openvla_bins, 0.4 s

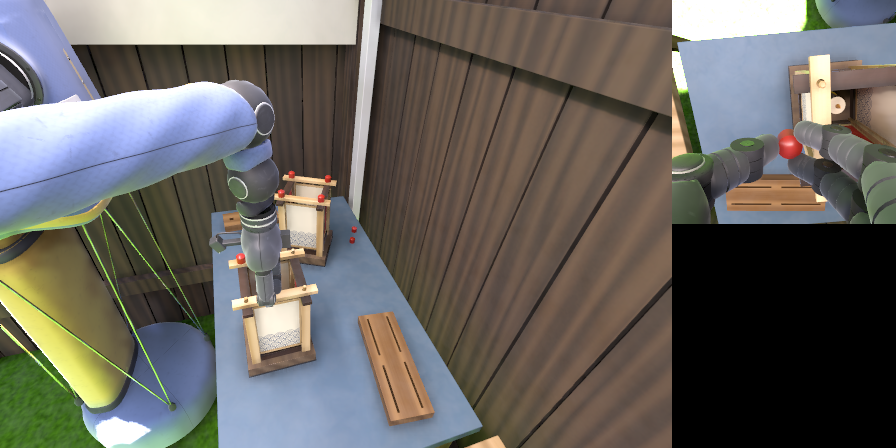R -135 137 671, -4 79 61, -15 -61 78, 9, tips 0 -15 176, 15 18 178, -15 14 177. Base. Camera 1626, 5 -80 -60

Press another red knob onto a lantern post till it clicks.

87 123 148 129 109 113 0 128 128 128 128 128 128 128 128 128 128 128 128
